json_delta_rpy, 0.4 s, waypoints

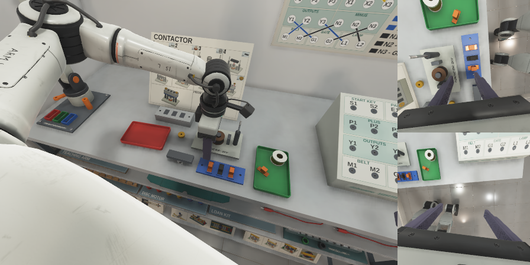R 350 -267 254, 0 0 -100, 0 -100 0, 128. L 446 170 69, 0 1 -100, -97 -23 0, 64. Base. Head 29 49. Camera 138 38 531, 57 32 -76, 49 -87 0

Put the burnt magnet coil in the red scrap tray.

{"right": {"position": {"x": 0.2, "y": 0.5, "z": 0.6}, "rotation": {"roll": 0.1, "pitch": 0.0, "yaw": 0.0}}, "left": {"position": {"x": 82.4, "y": 3.6, "z": -3.9}, "rotation": {"roll": -0.3, "pitch": -0.2, "yaw": -0.1}}, "base": {"forward": -0.2, "left": 0.0, "turn_left": 0.0}, "head": {"pan": -0.1, "tilt": 0.0}}
